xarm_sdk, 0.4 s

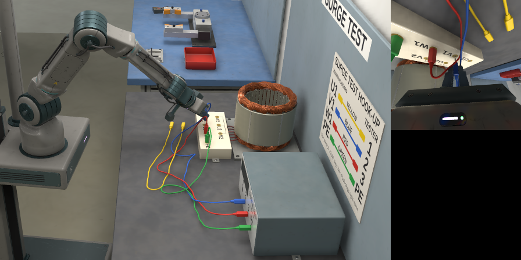R 605 166 92, 45 52 -73, -75 66 0, 12. Base. Camera 676 -1637 1115, -5 85 -52, 100 8 5
arm.set_servo_cartesian([604.8, 165.9, 92.1, 179.9, 43.4, -131.4])
arm.set_gripper_position(91)
base.move(0.0, 0.0, 0.0)

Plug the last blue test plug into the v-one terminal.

arm.set_servo_cartesian([604.9, 165.7, 82.0, 179.8, 43.4, -131.4])
arm.set_gripper_position(0)
